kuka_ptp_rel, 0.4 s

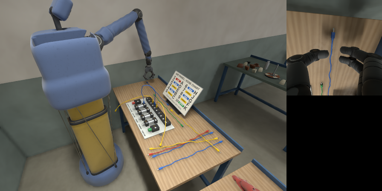R joints -36 117 -57 101 5 11 -156, 214 -900 932, -1 0 -100, -15 -99 0, 29, tips 0 -26 159, 15 25 160, -15 25 160. Torso joints 923. Base. Camera -1199 88 1847, 70 -44 -57, -55 -84 -2

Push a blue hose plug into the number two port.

PTP_REL {A1 -1.12, A2 -1.28, A3 2.97, A4 -1.21, A5 -1.99, A6 -0.11, A7 0.03}
